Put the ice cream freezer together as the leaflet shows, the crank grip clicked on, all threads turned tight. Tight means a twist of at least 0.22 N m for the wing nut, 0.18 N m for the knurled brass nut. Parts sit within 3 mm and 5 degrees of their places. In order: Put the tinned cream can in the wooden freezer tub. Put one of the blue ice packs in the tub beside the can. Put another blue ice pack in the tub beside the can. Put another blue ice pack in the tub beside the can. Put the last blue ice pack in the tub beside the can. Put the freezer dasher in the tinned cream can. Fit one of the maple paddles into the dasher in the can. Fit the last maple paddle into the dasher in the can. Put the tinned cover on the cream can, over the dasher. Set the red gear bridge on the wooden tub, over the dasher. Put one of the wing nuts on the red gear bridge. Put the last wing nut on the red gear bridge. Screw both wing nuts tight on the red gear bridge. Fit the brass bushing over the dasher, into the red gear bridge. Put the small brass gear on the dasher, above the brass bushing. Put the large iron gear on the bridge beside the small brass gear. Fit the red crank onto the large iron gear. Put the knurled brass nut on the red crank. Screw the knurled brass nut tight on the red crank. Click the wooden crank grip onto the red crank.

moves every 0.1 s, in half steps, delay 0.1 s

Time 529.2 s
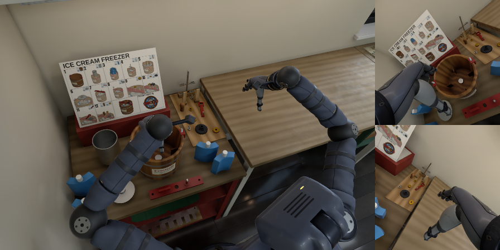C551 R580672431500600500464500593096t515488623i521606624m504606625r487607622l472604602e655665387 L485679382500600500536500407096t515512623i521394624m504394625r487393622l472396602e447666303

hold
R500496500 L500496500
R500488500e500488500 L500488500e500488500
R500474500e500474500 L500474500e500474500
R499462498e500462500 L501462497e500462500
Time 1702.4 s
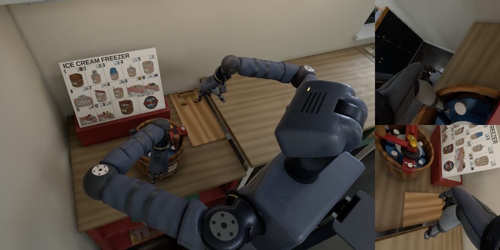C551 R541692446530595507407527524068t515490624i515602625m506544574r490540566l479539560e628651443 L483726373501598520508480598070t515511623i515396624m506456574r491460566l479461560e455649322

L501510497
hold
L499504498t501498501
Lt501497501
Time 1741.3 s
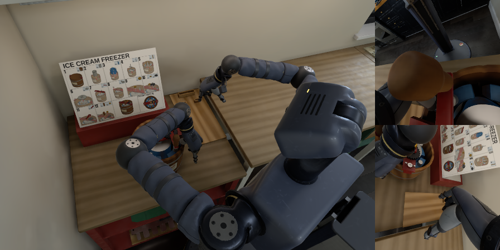C551 R541692446530595507407527524068t515490624i515602625m506544574r490540566l479539560e628652443 L515728397481598509424479562069t512511622i515396624m506456574r491460566l479461560e471653347

Lt504495501
hold
Lt505496501
hold
Lt505496501
hold
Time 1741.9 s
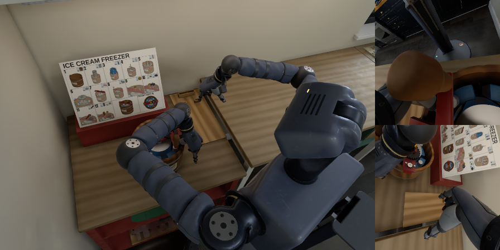C551 R541692446530595507407527524068t515490624i515602625m506544574r490540566l479539560e628652443 L515728397481598509424480562070t515511622i515396624m506456574r491460566l479461560e471653347

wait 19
L498506494
hold
L498506494
L498506494
L498506494
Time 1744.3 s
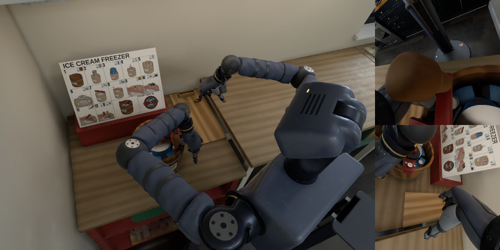C551 R541692446530595507407527524068t515490624i515602625m506544574r490540566l479539560e628652443 L515728396481598509424480562070t515511622i515396624m506456574r491460566l479461560e471653346

L498506494
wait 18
Lt503495501
hold
hold
hold
hold
hold
hold
hold
hold
hold
L499508496
hold
L498508494
hold
L498508494
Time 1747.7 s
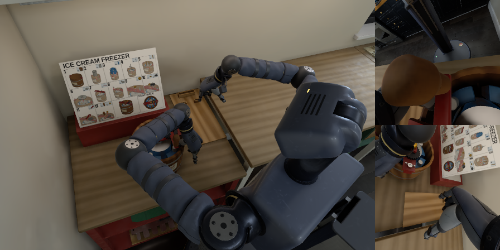C551 R541692446530595507407527524068t515490624i515602625m506544574r490540566l479539560e628652443 L515728396481598509424479562070t515511622i515396624m506456574r491460566l479461560e470653346

Le499498498
L498508494t502495501
L496508495
hold
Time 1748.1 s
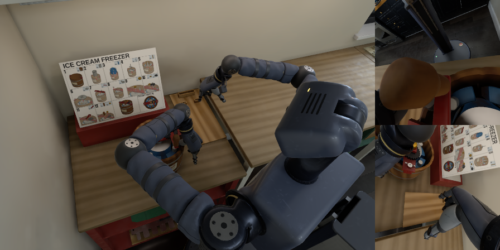C551 R541692446530595507407527524068t515490624i515602625m506544574r490540566l479539560e628651443 L515728396481598509424479562070t515511622i515396624m506456574r491460566l479461560e470652346

hold
hold
L499508496
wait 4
Lt501495501
hold
Lt500495501
hold
hold
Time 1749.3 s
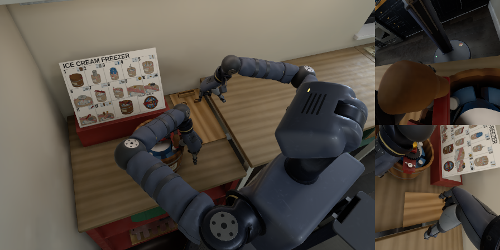C551 R541692445530595507407527524068t515490624i515602625m506544574r490540566l479539560e628651443 L515728395481598509424479562069t516511622i515396624m506456574r491460566l479461560e470652346

hold
hold
Lt499495501
hold
hold
hold
Lt499495501
hold
hold
hold
Lt498495501
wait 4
L498506501
L498504501
hold
L500504500
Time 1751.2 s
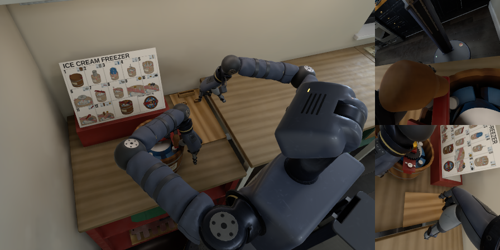C551 R541692446530595507407527524068t515490624i515602625m506544574r490540566l479539560e628651443 L515728395481598509424480562068t515510623i515396624m506456574r491460566l479461560e470652346

L500502500
hold
L500500500
hold
L501498502
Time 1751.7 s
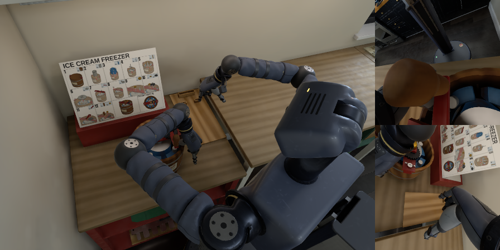C551 R541692446530595507407527524068t515490624i515602625m506544574r490540566l479539560e628651443 L515728396481598508424480562067t515509623i515396624m506456574r491460566l479461560e470652346

L503496501
L503494503
L506486504
L508478506t501502501
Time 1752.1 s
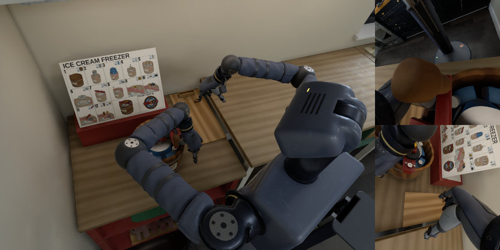C551 R541692446530595507407527524068t515490624i515602625m506544574r490540566l479539560e628651443 L515726396482598508424481562065t514506623i515396624m506456574r491460566l479461560e471651346

L509472503t501504500
L508468499
L504466499
L501466496
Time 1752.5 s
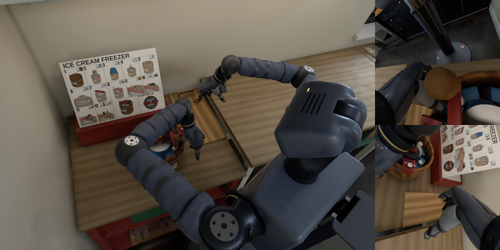C551 R541692446530595507407527524068t515490624i515602625m506544574r490540566l479539560e628651443 L517720396482598508424481562068t515510623i515396624m506456574r491460566l479461560e471649347

L501466496t500501500e494476494
L501468496e497476499
L501468497
L502470499
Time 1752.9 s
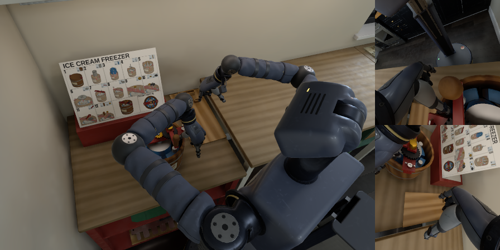C551 R541692446530595507407527524068t515490624i515602625m506544574r490540566l479539560e628651443 L517713396482598508424481562069t515511623i515396624m506456574r491460566l479461560e470644346

L499482498
hold
hold
hold
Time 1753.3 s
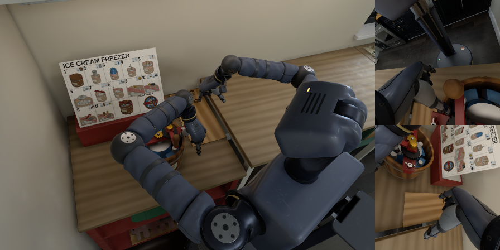C551 R541692446530595507407527524068t515490624i515602625m506544574r490540566l479539560e628651443 L517710396482598508424481562069t515511623i515396624m506456574r491460566l479461560e469642345

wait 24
L500496500
L501474502
L501450504
L502434506e501462497
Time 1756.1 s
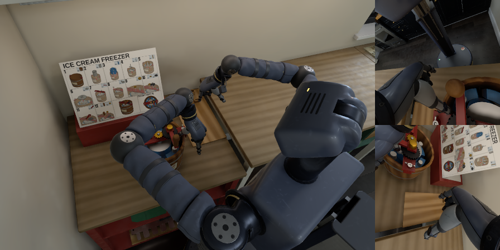C551 R541692446530595507407527524068t515490624i515602625m506544574r490540566l479539560e628651443 L517705396482598508424481562069t515511623i515396624m506456574r491460566l479461560e469640345

L501430508e504462501
L494440513500496500500e504468501
L486456515497490499500
L482472517497478499500
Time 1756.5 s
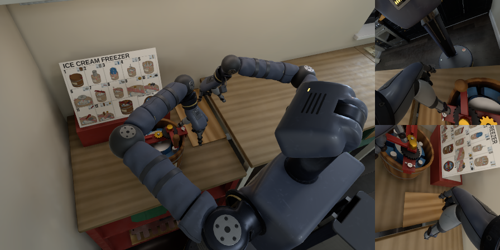C551 R541692446530595507407527524068t515490624i515602625m506544574r490540566l479539560e628651443 L516693398482598508423481560069t515511623i515396624m506456574r491460566l479461560e470634345

L482484517497468497500
L480490515495462497500
L479494518495462497500
L477496518497462497500e493496492
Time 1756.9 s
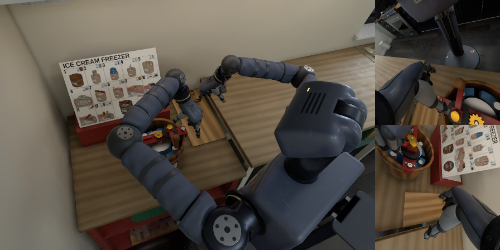C551 R541692446530595507407527524068t515490624i515602625m506544574r490540566l479539560e628651443 L512689401483599500410484541069t515511623i515396624m506456574r491460566l479461560e469633344

L475498519497462497500
L473498520497462497500
L474500522497462497500
L474500522497464497500
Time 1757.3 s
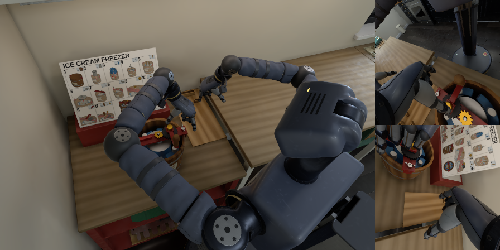C551 R541692446530595507407527524068t515490624i515602625m506544574r490540566l479539560e628651443 L506689406487599492401488511069t515511623i515396624m506456574r491460566l479461560e467634342

L473498520497464497500
L473498520495462497500e494494489
L475498519495462497500
L475498521497464497500
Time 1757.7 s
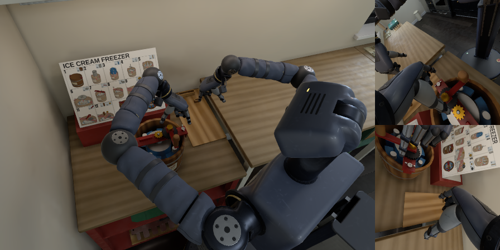C551 R541692446530595507407527524068t515490624i515602625m506544574r490540566l479539560e628651443 L501689410492599486401490487069t515511623i515396624m506456574r491460566l479461560e466634340

L474500522497464497500
L473500520497462497500
L473500520497462499500
L473500520497462499500
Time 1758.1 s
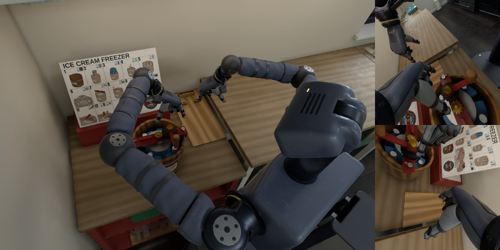C551 R541692446530595507407527524068t515490624i515602625m506544574r490540566l479539560e628651443 L495689415499598482410491457069t515511623i515396624m506456574r491460566l479461560e464635338

L473500520499462496500e492496490
L473500520501462496500e491492486
L473498520501464496500
L475500519501464496500
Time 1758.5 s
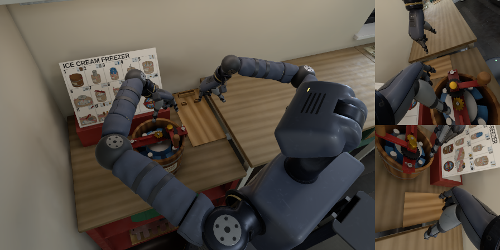C551 R541692446530595507407527524068t515490624i515602625m506544574r490540566l479539560e628651443 L490689419506598482423493436069t515511623i515396624m506456574r491460566l479461560e463634337

L473502520501462496500
L473502520501462496500
L473500520503462495500
L475500519503464495500
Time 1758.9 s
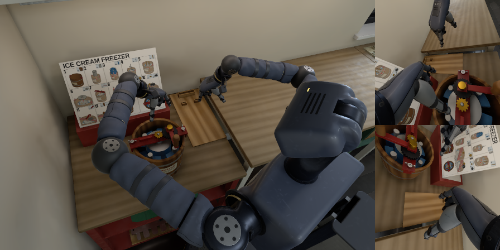C551 R541692446530595507407527524068t515490624i515602625m506544574r490540566l479539560e628651443 L485689423515598485444496417069t515511623i515396624m506456574r491460566l479461560e461634334

L475500519501464496500e496488489
L473502520501462496500e497488491
L473500520501462496500e497488492
L475502519501462496500e498490494
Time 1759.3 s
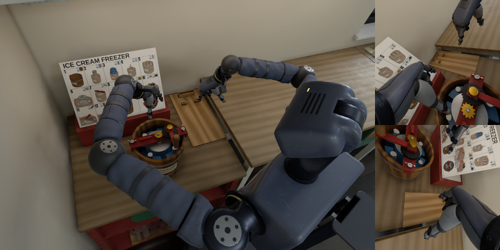C551 R541692446530595507407527524068t515490624i515602625m506544574r490540566l479539560e628651443 L480689428522597491469498405069t515511623i515396624m506456574r491460566l479461560e460633332

L475502519503462495500e498488494
L478504516503462495500e499482492
L479504513501462496500
L481508513501464496500
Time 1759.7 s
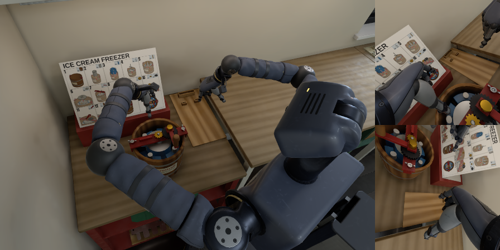C551 R541692446530595507407527524068t515490624i515602625m506544574r490540566l479539560e628651443 L474690432528596499501499400069t515511623i515396624m506456574r491460566l479461560e460629330

L484512514501466496500
L483522512501476497500
L483532512500486500500
L489546510
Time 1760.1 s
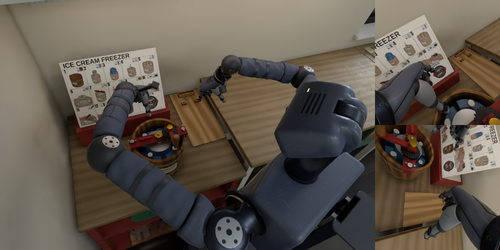C551 R541692446530595507407527524068t515490624i515602625m506544574r490540566l479539560e628651443 L471693435530595505518500402069t515511623i515396624m506456574r491460566l479461560e461628331

L496554506
L498554501e501526510
L499546498
L502528499
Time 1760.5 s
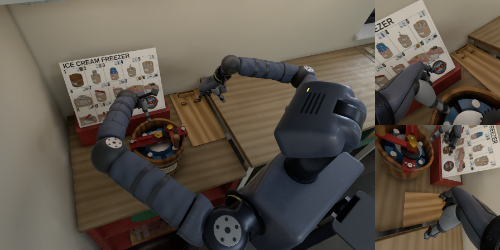C551 R541692446530595507407527524068t515490624i515602625m506544574r490540566l479539560e628651443 L470704436530595505519499402069t515511623i515396624m506456574r491460566l479461560e461633333

hold
hold
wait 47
L499502498
L499514496
